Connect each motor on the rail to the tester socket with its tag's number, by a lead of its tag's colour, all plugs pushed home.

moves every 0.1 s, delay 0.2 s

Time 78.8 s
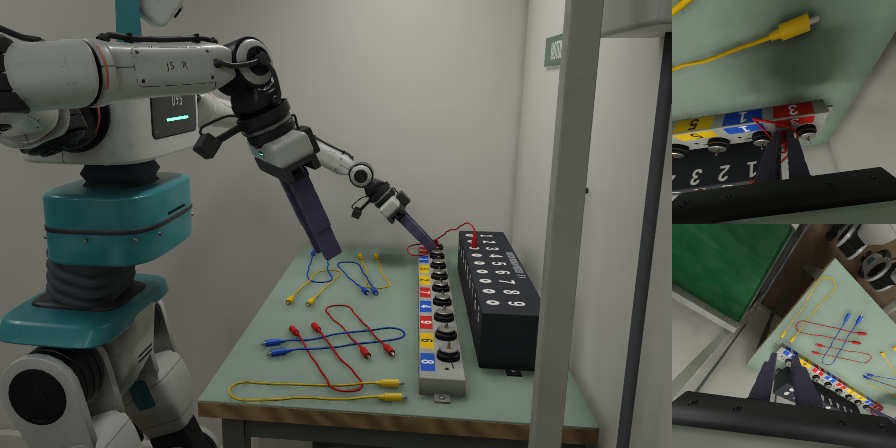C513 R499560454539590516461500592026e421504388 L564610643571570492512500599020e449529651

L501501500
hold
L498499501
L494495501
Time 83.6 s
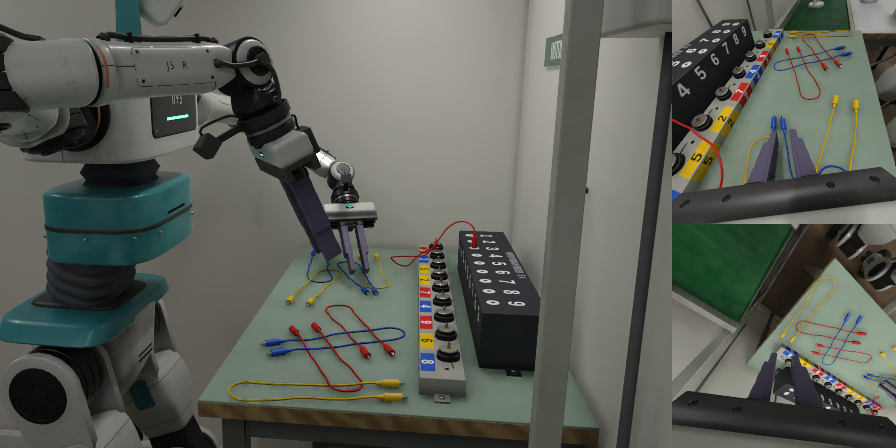C513 R499560454539591516461500592026e421503388 L515611591518572433403500475021e441525655

L503512483501498500500
L502512489501498500500
L501509494
L500506498
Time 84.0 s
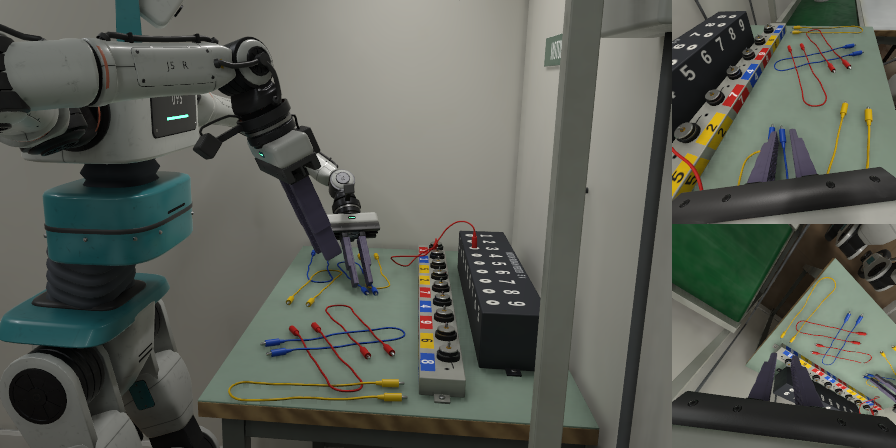C513 R499560454539591516461500592026e421503388 L516616584519573435404500472021e444527653

L500504500500499500500
L500501500
hold
hold
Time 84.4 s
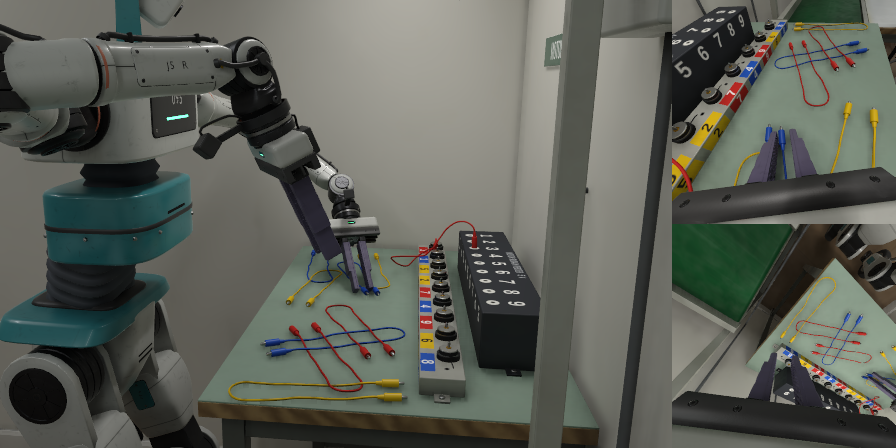C513 R499560454539590516461500592026e421503388 L516618583520574435404500471021e446528653

hold
hold
L500501500500500500478
hold
hold
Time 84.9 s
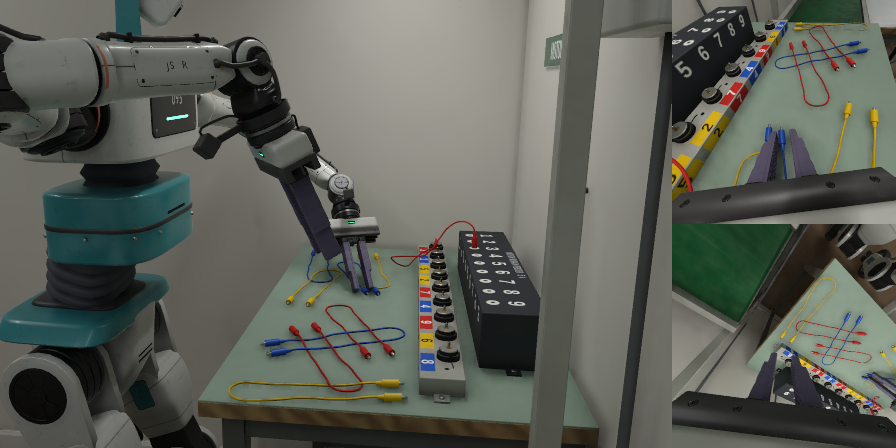C513 R499560454539590516461500592026e421503388 L516618583520574435404500471021e445528653

hold
hold
hold
L500500500501501500500
L500495499501502498500
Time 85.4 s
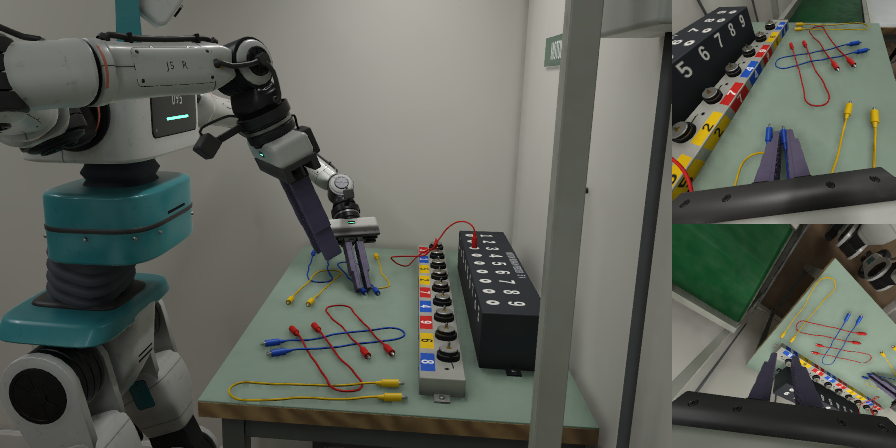C513 R499560454539590516461500592026e421503388 L516618583520573435404500471011e445528653

L502489496503504494500
L505482492507508487500
L508479486511514480500
L512478479515518475500
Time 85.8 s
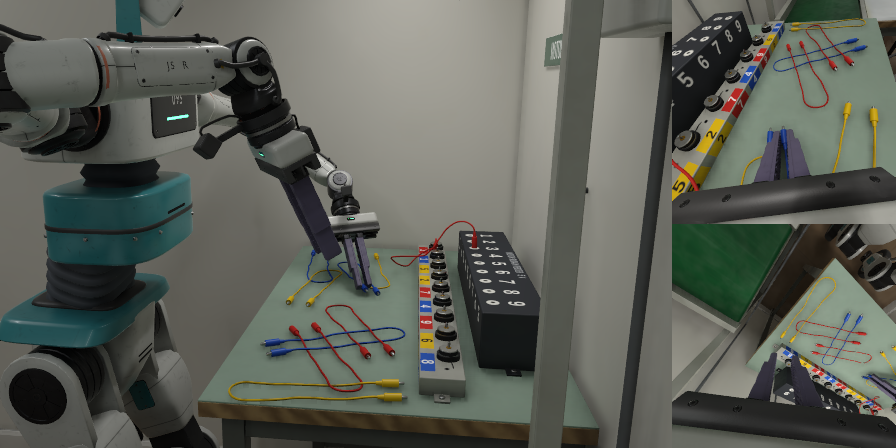C513 R499560454539591516461500592026e421503388 L517614581523575438403512478011e444526654

L516479474518520473500
L518482472520522473500
L519485471522522473500
L521487470523522474500e529500484
